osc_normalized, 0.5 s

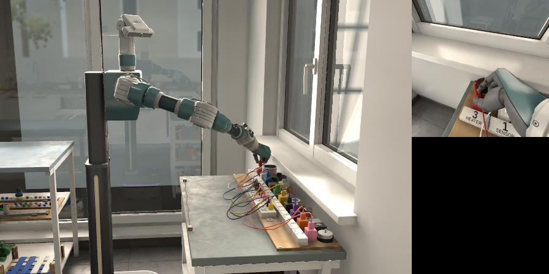R 695 34 890, 3 54 -84, 100 -1 3, 5, tips 16 33 124, 16 61 125, 7 45 63, -10 43 56, -22 42 51. Base. Camera 183 -1980 1434, 11 97 -20, 99 -11 1

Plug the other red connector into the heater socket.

[-0.006, 0.004, -0.003, 0.000, 0.000, 0.000, 1.00, 0.000, 0.000, 0.000, 0.000, 0.000, 0.000, 0.000, 0.000, 0.000, 0.000, 0.000, 0.000, 0.000, 0.000, 0.000, 0.000, 0.000, 0.000]
